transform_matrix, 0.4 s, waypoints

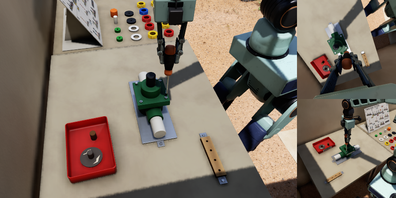R 437 13 269, 0 0 -100, -94 35 0, 28. Base. Camera 726 516 717, -27 -62 -74, -92 40 1
matrix: -0.355 -0.935 -0.004 0.437 -0.935 0.355 0.000 0.013 0.002 0.004 -1.000 0.269; gripper: 0.028
base: 0.000 0.000 0.000

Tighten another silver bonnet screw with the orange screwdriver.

matrix: 0.514 -0.858 -0.013 0.438 -0.858 -0.514 -0.002 0.012 -0.004 0.012 -1.000 0.269; gripper: 0.000
